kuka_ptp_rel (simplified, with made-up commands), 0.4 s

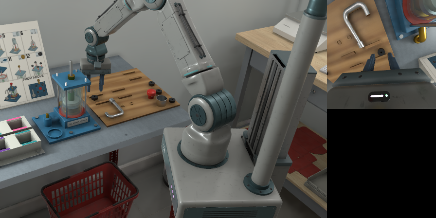R joints 57 41 9 97 -8 42 -144, 404 -417 914, 1 0 -100, 99 17 1, 37. Torso joints 555. Base. Camera 406 967 1750, -17 -82 -55, -99 13 12

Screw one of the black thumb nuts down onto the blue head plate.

PTP_REL {A1 0.10, A2 0.48, A3 -0.02, A4 -0.23, A5 -0.09, A6 -0.22, A7 -0.08}
